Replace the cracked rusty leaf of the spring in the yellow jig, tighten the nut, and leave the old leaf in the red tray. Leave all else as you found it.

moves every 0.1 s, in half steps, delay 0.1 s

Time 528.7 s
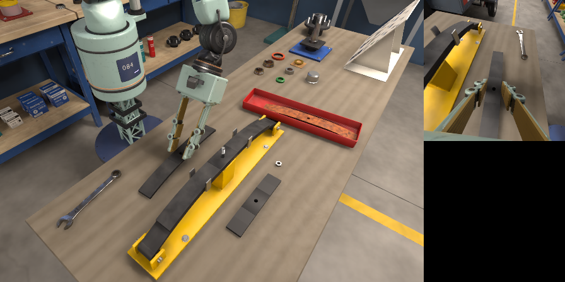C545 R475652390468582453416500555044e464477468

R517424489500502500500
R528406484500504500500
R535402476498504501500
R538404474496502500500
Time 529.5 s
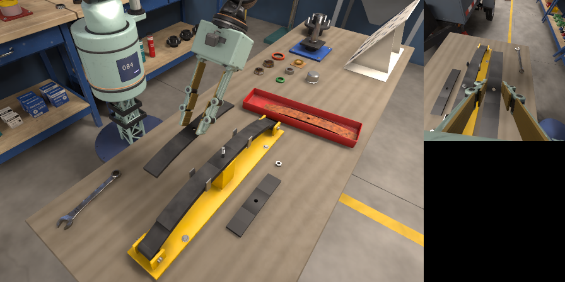C545 R486619382466583456419498559044e457464478

R569474449496502500500
R570502449496502500500
R564520454
R543530469493498499500
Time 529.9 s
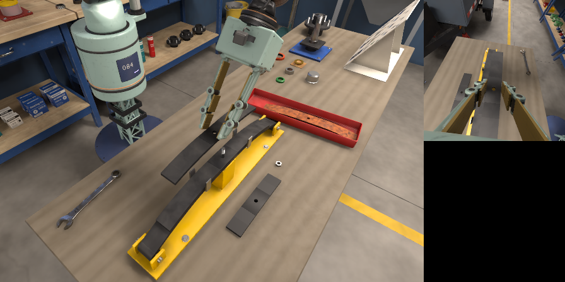C545 R502613370463583458422497562044e463472474

R520530486495498498500
R505516497
R501502502
hold
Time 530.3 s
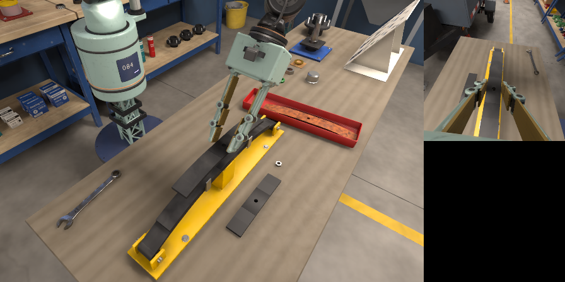C545 R506619367464582455421499561044e469479471

hold
hold
hold
hold
